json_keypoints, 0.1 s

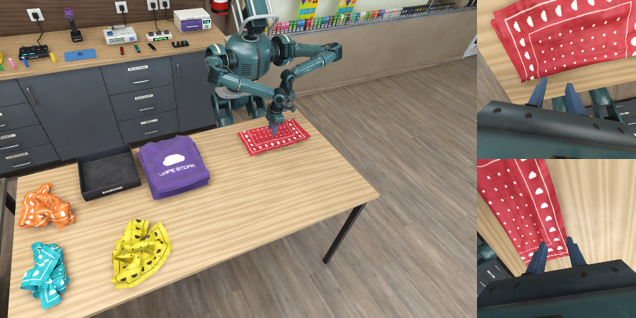R 483 -74 134, 0 -1 -100, 99 -11 0, 37. L 335 74 125, 0 0 -100, -47 -88 0, 36. Base. Camera 1435 -786 1102, -61 34 -72, 43 90 6
{"right": {"points": [483.9, -73.5, 254.3, 454.8, -71.2, 134.4, 511.9, -77.8, 134.2]}, "left": {"points": [334.7, 74.4, 245.1, 321.9, 49.6, 125.1, 348.5, 99.3, 125.2]}, "base": [0.0, 0.0, 0.000]}

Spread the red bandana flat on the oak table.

{"right": {"points": [484.5, -69.4, 252.3, 455.9, -64.0, 132.4, 512.0, -76.5, 132.2]}, "left": {"points": [334.2, 70.1, 243.1, 321.7, 43.8, 123.1, 347.7, 96.6, 123.2]}, "base": [0.0, -0.1, 0.000]}
